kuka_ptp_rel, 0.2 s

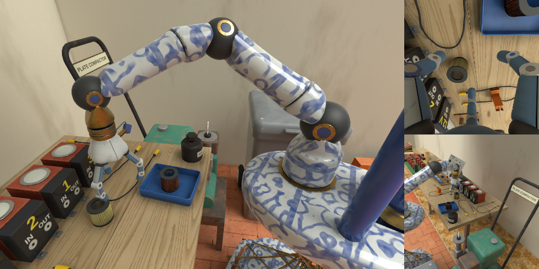R joints -7 54 54 79 -43 70 -103, 490 338 113, -1 0 -100, -98 21 1, 98, tips 0 -57 147, 49 28 147, -49 29 147. Torso joints 559. Base. Camera 68 571 536, 45 -71 -54, -84 -54 1

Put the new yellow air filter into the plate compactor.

PTP_REL {A1 -5.55, A2 4.04, A3 -1.37, A4 -9.89, A5 -0.44, A6 3.77, A7 -1.63}
GRIP(98.7)
